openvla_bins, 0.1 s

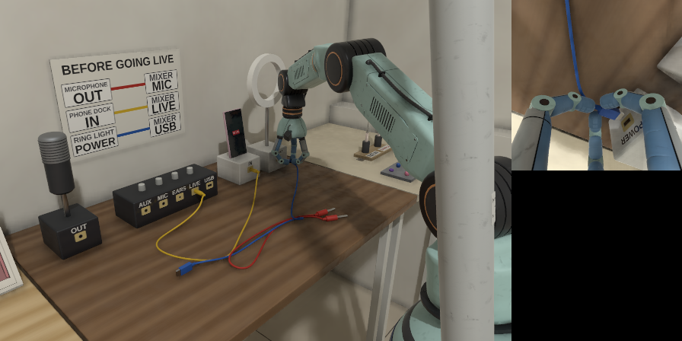R 110 -23 1267, 1 93 37, -74 -24 63, 12, tips 0 -11 131, 15 5 134, -14 6 134. Base. Camera 493, 0 -93 -38

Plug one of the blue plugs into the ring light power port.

128 127 128 130 129 130 0 128 128 128 128 128 128 128 128 128 128 128 128
